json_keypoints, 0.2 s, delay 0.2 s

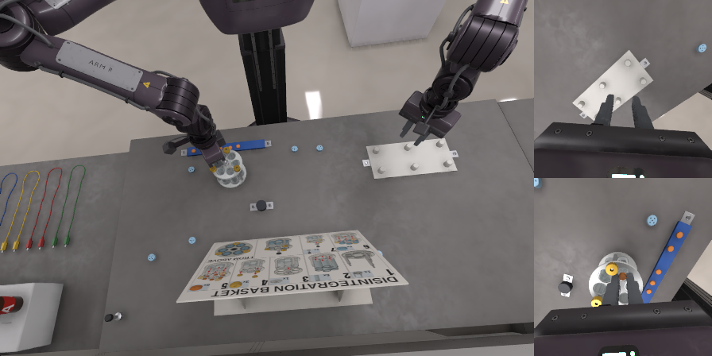R 361 -197 99, 0 0 -100, -94 -35 0, 12. L 421 337 157, 0 0 -100, -77 -64 0, 30. Base. Camera 746 -42 790, -40 -2 -92, 14 99 -9
{"right": {"points": [361.1, -197.0, 218.6, 376.0, -191.7, 98.5, 346.2, -202.9, 98.6]}, "left": {"points": [420.6, 337.3, 276.7, 401.6, 321.5, 156.6, 440.1, 353.2, 156.7]}, "base": [0.0, 0.0, 0.000]}

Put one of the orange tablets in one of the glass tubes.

{"right": {"points": [360.3, -197.3, 215.0, 382.9, -189.2, 95.1, 339.0, -205.6, 94.9]}, "left": {"points": [420.3, 337.2, 276.5, 401.2, 321.5, 156.5, 439.8, 353.1, 156.6]}, "base": [0.1, -0.1, 0.000]}
